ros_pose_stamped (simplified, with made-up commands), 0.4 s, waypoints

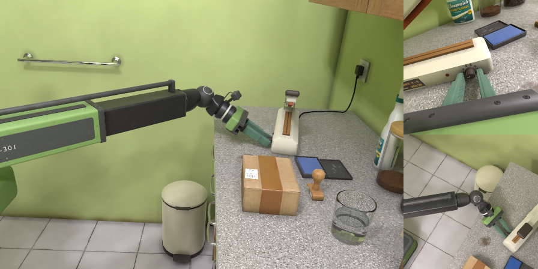R 851 459 462, 85 -18 -49, -23 -97 -4, 27. Camera 639 -584 940, -1 91 -41, 100 2 4
pose: {position: {x: 0.8514, y: 0.4592, z: 0.4624}, orientation: {x: 0.857, y: -0.112, z: 0.502, w: 0.040}}
gripper: {position: 0.0274}

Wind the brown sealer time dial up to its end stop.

pose: {position: {x: 0.8503, y: 0.4595, z: 0.4631}, orientation: {x: 0.861, y: 0.023, z: 0.410, w: 0.298}}
